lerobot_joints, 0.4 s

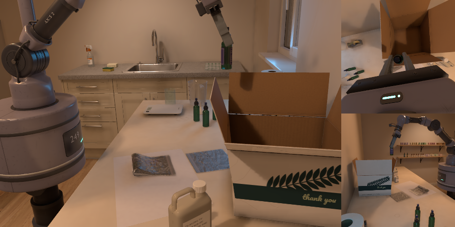R joints 3 41 47 -21 80 153, 704 -22 462, 40 2 -92, 3 -100 0, 31. Torso joints 282. Camera 651 -956 546, -13 94 -32, 99 12 -5
{"j1.pos": 2.7, "j2.pos": 41.3, "j3.pos": 47.5, "j4.pos": -20.7, "j5.pos": 79.9, "j6.pos": 152.6, "grip.pos": 28, "t1.pos": 281.8}

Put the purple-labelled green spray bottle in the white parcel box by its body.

{"j1.pos": 3.1, "j2.pos": 47.8, "j3.pos": 44.3, "j4.pos": -19.3, "j5.pos": 76.0, "j6.pos": 154.1, "grip.pos": 26, "t1.pos": 281.8}
